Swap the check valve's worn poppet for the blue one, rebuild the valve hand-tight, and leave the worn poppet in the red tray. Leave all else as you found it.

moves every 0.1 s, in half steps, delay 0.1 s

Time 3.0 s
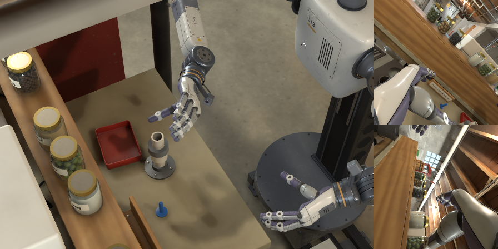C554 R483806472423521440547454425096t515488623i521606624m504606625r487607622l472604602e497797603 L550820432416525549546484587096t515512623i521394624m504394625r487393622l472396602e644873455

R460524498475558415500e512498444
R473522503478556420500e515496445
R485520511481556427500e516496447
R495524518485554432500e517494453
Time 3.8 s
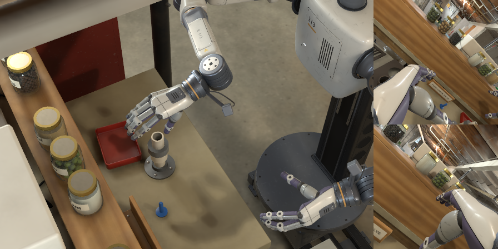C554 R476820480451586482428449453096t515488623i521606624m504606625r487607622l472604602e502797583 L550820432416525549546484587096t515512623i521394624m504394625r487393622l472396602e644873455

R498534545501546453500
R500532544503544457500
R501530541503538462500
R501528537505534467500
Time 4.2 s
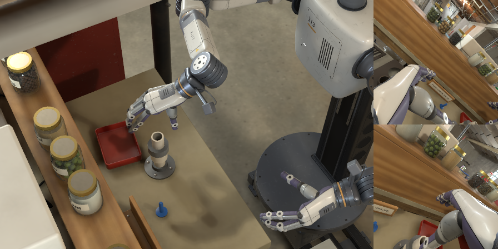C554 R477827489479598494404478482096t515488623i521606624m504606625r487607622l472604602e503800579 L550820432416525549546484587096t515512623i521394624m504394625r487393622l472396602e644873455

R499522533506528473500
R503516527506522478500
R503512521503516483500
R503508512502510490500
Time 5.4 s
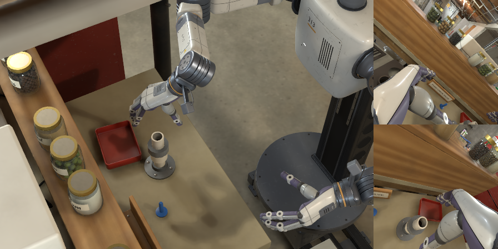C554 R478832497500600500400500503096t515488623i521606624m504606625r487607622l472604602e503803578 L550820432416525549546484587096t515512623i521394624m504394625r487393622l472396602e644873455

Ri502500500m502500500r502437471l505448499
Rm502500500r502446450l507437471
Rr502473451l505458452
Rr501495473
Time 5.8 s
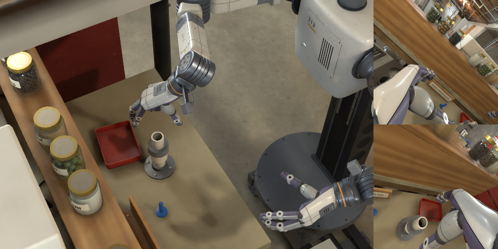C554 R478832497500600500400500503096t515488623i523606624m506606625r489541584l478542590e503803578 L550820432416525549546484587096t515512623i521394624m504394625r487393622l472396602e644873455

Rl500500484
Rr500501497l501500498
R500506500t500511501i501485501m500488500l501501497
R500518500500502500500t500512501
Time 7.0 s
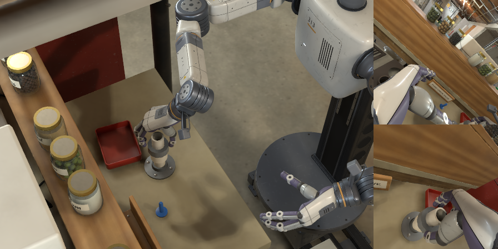C554 R478858498500600500401500512062t515510624i523586626m506588625r490540565l479539559e502816578 L550820432416525549546484587096t515512623i521394624m504394625r487393622l472396602e644873455

R500514500
hold
hold
hold
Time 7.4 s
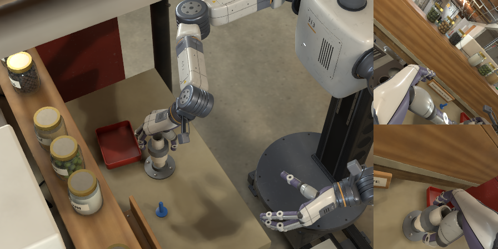C554 R478861498500600500401500513070t515504624i524589625m506589625r490540566l478539560e503818578 L550820432416525549546484587096t515512623i521394624m504394625r487393622l472396602e644873455

Rt500512500i500488500m500488500
hold
Rt500511500i500489500m500488500
Rt500499500i500499500m501500500
R502500499t501516498i499492499m500493498r500500498l500500499
Rt502533493i498484498m500485496r500500497l501500497
Rt504544486i498478495m499479493
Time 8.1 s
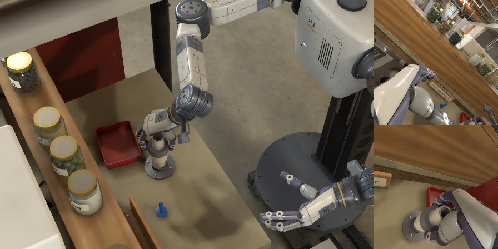C554 R477861498500600500401500513054t515511625i524581626m506580625r490540566l478539559e503818578 L550820432416525549546484587096t515512623i521394624m504394625r487393622l472396602e644873455

Rt504542487r500500497l501501497
R500500500500496500500t504544486i498475495m500476493r500500497l501500497
R500500500500486500500i497475495
R500500500500472500500r500500497l500500498
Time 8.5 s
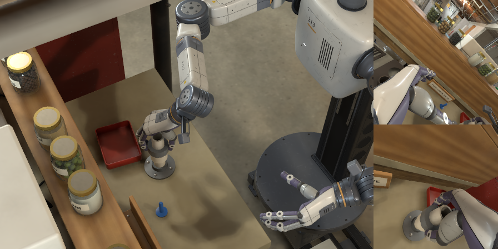C554 R478861498500600500401500512051t515514624i524580625m505580625r490540562l479540556e503818578 L550820432416525549546484587096t515512623i521394624m504394625r487393622l472396602e644873455

R501500497500456500500e484496538
R501500497500442500500t500544485m500478493r500501497l500500498
R500500496500436500500
R501500497500424500500t498544485r500501498l500501498
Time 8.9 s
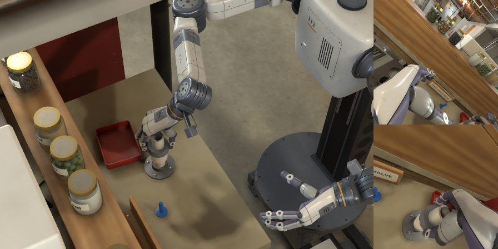C554 R477861498500600500401500485051t519514625i523580625m505578625r490540559l479540553e500818585 L550820432416525549546484587096t515512623i521394624m504394625r487393622l472396602e644873455

R503500497500412500500e482506569
R502500499497408499500
R500500500497420499500r500501499l500501499
R500500500498444501500
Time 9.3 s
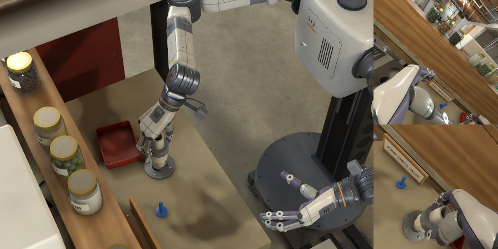C554 R478861497500600500427501432051t515514624i523580625m505579625r490541557l478541552e496819597 L550820432416525549546484587096t515512623i521394624m504394625r487393622l472396602e644873455

hold
R500500500500494500500i498476495r499501499
hold
hold
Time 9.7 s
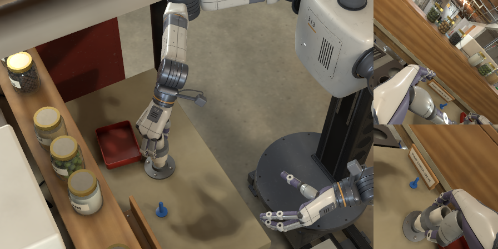C554 R478861497500600500446500416051t514513624i524579625m505579625r490542556l478541551e496821601 L550820432416525549546484587096t515512623i521394624m504394625r487393622l472396602e644873455

R501496502498500501500t501524495i499488498m501488497
R499492503495500504500t499500500i499500500m500499500r501500500
R496488500486500508500t500498500i500502500m500502500
R489486500480500513500t500496500i500504500m499504500e496502530
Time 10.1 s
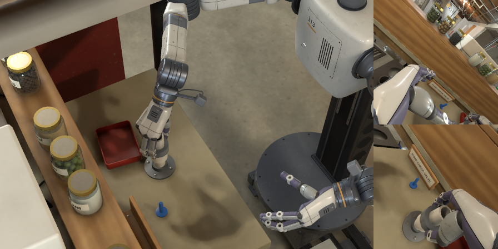C554 R477861497499600499446499416053t514512624i524580626m505580626r490543556l478541551e496821602 L550820432416525549546484587096t515512623i521394624m504394625r487393622l472396602e644873455

R479486498478500514500t500491499i500511500m500510500r500499502l500499501e497506528
R469488494478500514500t500481499i500520500m500521500r500498506l501497503
R460492485481500513500t500481498i499515500m501517500r499499505l501498505
R457494477485500511500t500487497i500509499r499499503
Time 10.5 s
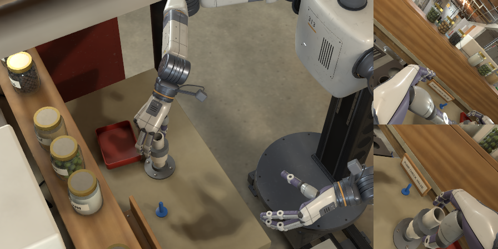C554 R473857496490598484447481418079t515498624i524592626m505590626r491541558l478540552e495823607 L550820432416525549546484587096t515512623i521394624m504394625r487393622l472396602e644873455

R460494465492504506500t500499500r500500502
R467496455496508502500t500507503i500501500r500500502l500501503
R485498446498510501500t502512504r500500502
R507500442500510500500t508514505r500500502l500500503
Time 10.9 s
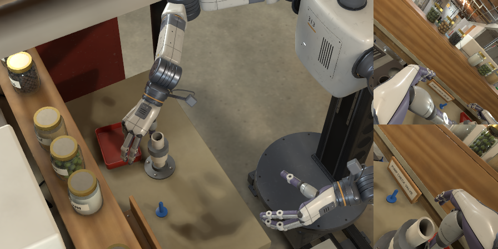C554 R464856491484596478446473421096t508482620i524601625m506601626r490541562l479539556e496824603 L550820433416525549546484587096t515512623i521394624m504394625r487393622l472396602e644873455

R534500452500512500500t513511505r500500502
R552500470499514498500t516504503r500500502e507496471
R558500498499514498500t516495501
R549500522500514500500t510490498
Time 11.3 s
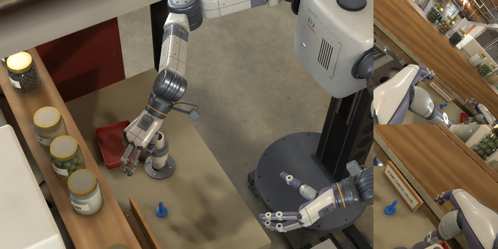C554 R468856481483596479440473425081t513505627i524601626m506601626r490541565l478539559e498824593 L550820432416525549546484587096t515512623i521394624m504394625r487393622l472396602e644873455

R530502544500512500500t503487497
R513502553500512500500t499487497
R489500553502512499500t497489497
R469500549502510499500t490493498
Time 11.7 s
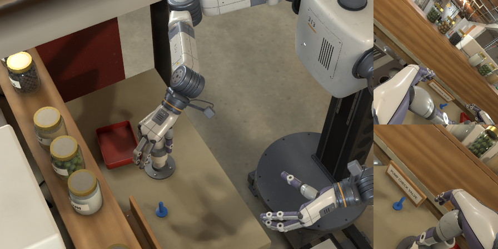C554 R475856488481596479434472431091t528495625i524601626m506601626r490541565l478539559e497825599 L550820432416525549546484587096t515512623i521394624m504394625r487393622l472396602e644873455

R451500533502510499500t488498499
R440500513500510500500t487503501e498492501
R443500486500510500500t489509503e502488479
R455502463500510500500t496513504
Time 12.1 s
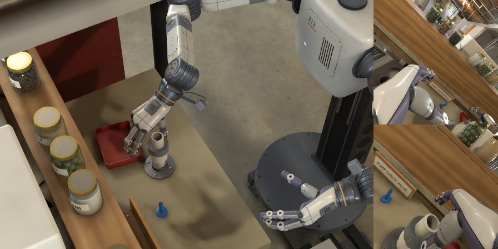C554 R468855496480596482428473436096t516481620i524601626m506601626r490541565l478539559e496824603 L550819433416525549546484587096t515512623i521394624m504394625r487393622l472396602e644873455

R481500447500512500500t502514505
R506500445501512502500t508513505
R530500454500512500500t512508503
R547500468498512501500t516500501
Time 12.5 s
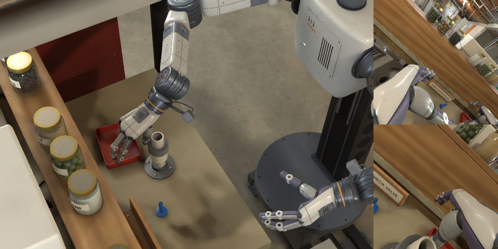C554 R461855488478596484424473441088t502498624i524601626m506601626r490541565l478539559e497823594 L550820432416525549546484587096t515512623i521394624m504394625r487393622l472396602e644873455

R556502493498512501500t516491499
R554504518500512500500t510485498
R536504541502512499500t503482497e493498523
R515502554502512499500t497484497
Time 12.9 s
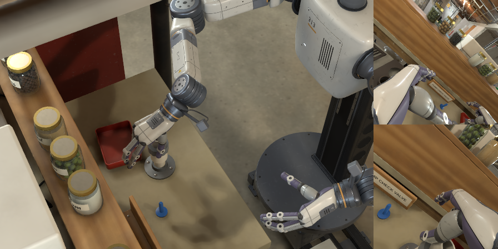C554 R471855485477596485420472447082t524504626i524601626m506601626r490541565l478539559e499824589 L550820432416525549546484587096t515512623i521394624m504394625r487393622l472396602e644873455

R490500557500512500500t494488497
R471502552500510500500t490493499
R453502536502510499500t492499500
R444502516502510499500t490505502
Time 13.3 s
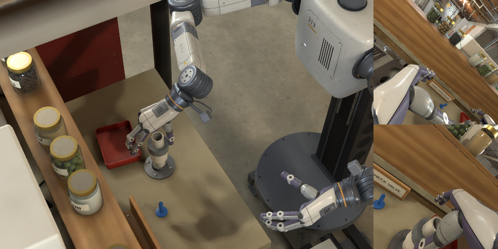C554 R471855496476596486415472455096t525483621i524601626m506601626r490541565l478539559e497824597 L550820432416525549546484587096t515512623i521394624m504394625r487393622l472396602e644873455

R445500489500512500500t491511504
R452502466501512502500t497515505
R477502449501512502500t504517506
R504500444500512500500t511514505e518488437
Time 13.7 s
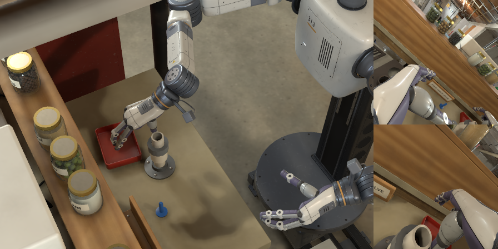C554 R460855497475596489412473461096t504485620i524601626m506601626r490541565l478539559e497823595 L550820433416525549546484587096t515512623i521394624m504394625r487393622l472396602e644873455

R531500451498512501500t514507503
R547500468498512501500t515497501
R556502493500512500500t512489500
R553502516502512499500t506483498
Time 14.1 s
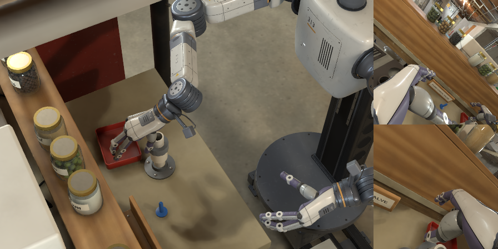C554 R463854487474596490409472468076t516510627i524601626m506601626r490541565l478539559e500822584 L550820432416525549546484587096t515512623i521394624m504394625r487393622l472396602e644873455

R539502539502510499500t498483497
R522500554500510500500t496486497
R495502557500512500500t494490497
R473502553502512499500t492496499e488494536
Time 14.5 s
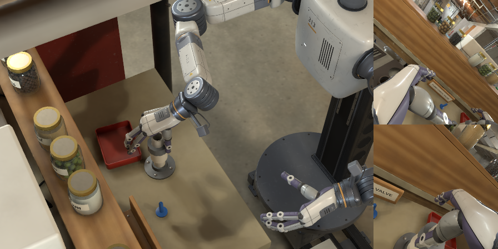C554 R472854493473596492407472475096t526490624i524601626m506601626r490541565l478539559e500823586 L550820432416525549546484587096t515512623i521394624m504394625r487393622l472396602e644873455

R455502537502510499500t491503501
R446502515502510499500t492509503
R448502490500512500500t496513504
R458502468500512500500t503514505
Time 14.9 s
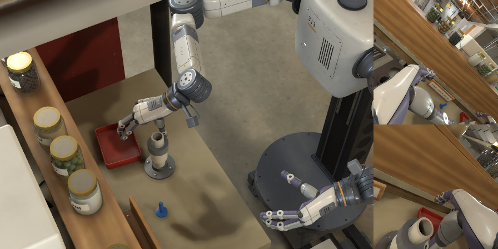C554 R465854502473596495405473483096t510481620i524601626m506601626r490541565l478539559e498823592 L550820433416525549546484587096t515512623i521394624m504394625r487393622l472396602e644873455

R481502452500510500500t509511504
R504502446500510500500t511505502
R527500453499512503500t512498501
R545500467501512502500t509491499
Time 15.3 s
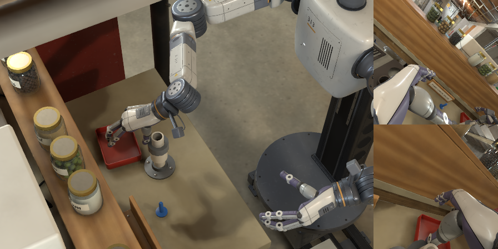C554 R459854495473596497404473490081t510505626i524601626m506601626r490541565l478539559e501822582 L550820432416525549546484587096t515512623i521394624m504394625r487393622l472396602e644873455

R554500485t505486498
R557502501t498484497e502496495
R551502517500500500500t495487497
R543500527t494492498
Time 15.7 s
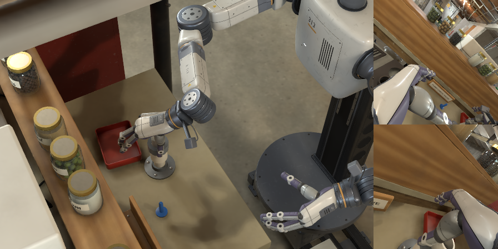C554 R469854490472596499404472495091t522495625i524601626m506601626r490541565l478539559e504822576 L550820432416525549546484587096t515512623i521394624m504394625r487393622l472396602e644873455

R536500532t495498499
R528500529t497503501
R517500519t498505501
hold
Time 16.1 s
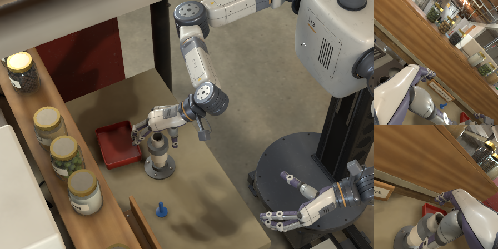C554 R476854497472596498404472495096t516489623i524601626m506601626r490541565l478539559e502823581 L550820432416525549546484587096t515512623i521394624m504394625r487393622l472396602e644873455

hold
hold
hold
hold
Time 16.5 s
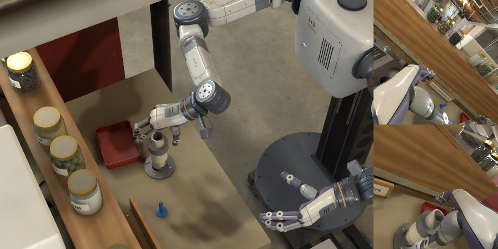C554 R477854497472596499404472495093t515493624i524601626m506601626r490541565l478539559e501823582 L550820432416525549546484587096t515512623i521394624m504394625r487393622l472396602e644873455

R501500502494498496500t500513500i500489500m500489500
R499498503487498495500
R498496505478496490500t500511500i500490500m500489500
R498494505473492488500i500498500
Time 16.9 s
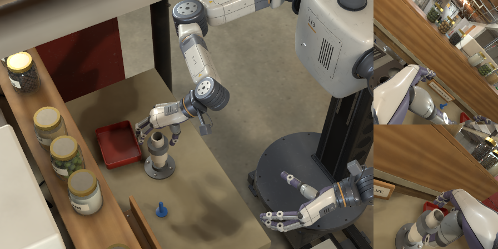C554 R477854497475596492403474495071t515505624i524590626m506591626r490541565l478539559e501824584 L550820432416525549546484587096t515512623i521394624m504394625r487393622l472396602e644873455

R498496505469492485500t500502500i500497500m501496500
R498498505468492486500t500502500e489522553
R498498505468492486500
R499498507468492486500t500503500i500501500m500498500
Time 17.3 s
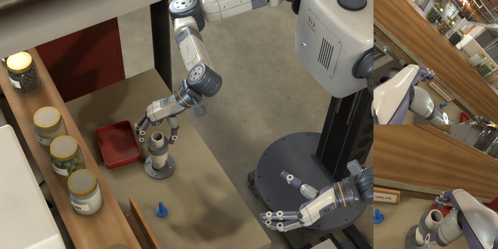C554 R477853498485594470402483494065t515507624i524587626m507586626r490541565l478539559e498829593 L550820432416525549546484587096t515512623i521394624m504394625r487393622l472396602e644873455

R499500507468492486500t500509500i500498500m500495499r500500499l501500499
R496500506468492486500t500502500i500500499m500498500r500500501l501500500
R498500505468492486500t500498500i500498500m500501500
R498500505468492486500t500495500l500500501
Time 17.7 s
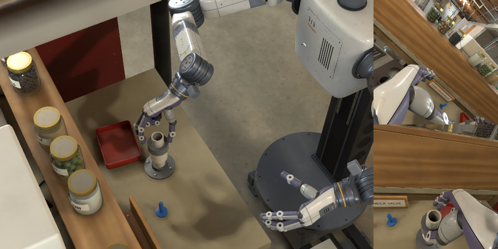C554 R477852498497586448401492492058t515512624i523586625m507583625r490541565l479539559e498835604 L550820432416525549546484587096t515512623i521394624m504394625r487393622l472396602e644873455

R498502505468492486500e507530550
R498502505468492488500
R500502504474494490500
R500500504482496493500
